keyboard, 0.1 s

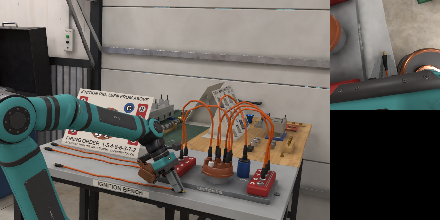R 73 517 1282, 51 83 -23, -40 0 -92, 14. Base. Camera 539, 1 18 98, 100 -5 0

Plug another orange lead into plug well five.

> d8 r13 s5 i1 e2 j3 x14
